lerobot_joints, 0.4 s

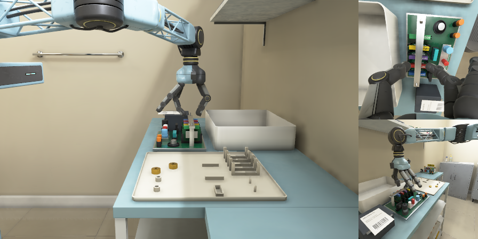R joints 19 84 83 90 94 -84 63, 741 289 124, 1 -4 -100, -99 -13 -1, 37, tips 0 -31 176, 30 122 159, 0 29 178, -30 122 159. Torso joints 594. Camera 830 -856 321, -12 97 -20, 99 12 0
{"j1.pos": 18.7, "j2.pos": 84.5, "j3.pos": 82.5, "j4.pos": 90.2, "j5.pos": 94.0, "j6.pos": -84.4, "j7.pos": 63.2, "grip.pos": 24, "thumb_x.pos": 0.0, "thumb_y.pos": -31.2, "thumb_z.pos": 175.7, "index_x.pos": 30.3, "index_y.pos": 122.5, "index_z.pos": 158.7, "middle_x.pos": 0.0, "middle_y.pos": 29.0, "middle_z.pos": 178.4, "ring_x.pos": -30.3, "ring_y.pos": 122.0, "ring_z.pos": 159.5, "t1.pos": 594.5}

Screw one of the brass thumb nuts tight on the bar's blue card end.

{"j1.pos": 26.1, "j2.pos": 83.9, "j3.pos": 84.4, "j4.pos": 95.8, "j5.pos": 93.8, "j6.pos": -84.7, "j7.pos": 41.3, "grip.pos": 23, "thumb_x.pos": 0.0, "thumb_y.pos": -31.3, "thumb_z.pos": 176.1, "index_x.pos": 30.3, "index_y.pos": 124.0, "index_z.pos": 156.9, "middle_x.pos": 0.0, "middle_y.pos": 29.0, "middle_z.pos": 178.5, "ring_x.pos": -30.3, "ring_y.pos": 125.0, "ring_z.pos": 157.2, "t1.pos": 594.7}
